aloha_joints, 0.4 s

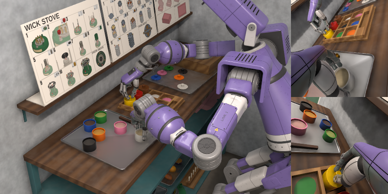R joints 104 10 -73 74 59 -62 17, 609 103 61, 0 1 -100, 70 71 1, 6, tips 15 36 124, 24 57 125, 6 58 125, -10 43 56. L joints 29 65 5 117 84 -68 -25, 435 305 39, 1 0 -100, -68 73 0, 60, tips 15 -9 124, 24 -84 125, 6 -84 125, -10 -40 66. Torso joints 349. Base. Camera -151 1377 924, 40 -76 -51, -88 -47 1
[0.505, 1.140, 0.084, 2.040, 1.458, -1.187, -0.444, 0.63, 0.015, -0.009, 0.124, 0.024, -0.084, 0.125, 0.006, -0.084, 0.125, -0.010, -0.040, 0.066, 1.817, 0.169, -1.272, 1.291, 1.031, -1.081, 0.292, 0.07, 0.015, 0.036, 0.124, 0.024, 0.057, 0.125, 0.006, 0.058, 0.125, -0.010, 0.043, 0.056, 0.349, 0.000, 0.000, 0.000]

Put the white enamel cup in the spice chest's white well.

[0.515, 1.137, 0.071, 2.032, 1.454, -1.185, -0.447, 0.52, 0.015, -0.015, 0.124, 0.024, -0.077, 0.125, 0.006, -0.080, 0.125, -0.010, -0.041, 0.066, 1.797, 0.165, -1.277, 1.274, 1.021, -1.064, 0.281, 0.07, 0.016, 0.036, 0.124, 0.024, 0.059, 0.125, 0.006, 0.060, 0.125, -0.010, 0.042, 0.056, 0.349, 0.000, 0.000, 0.000]
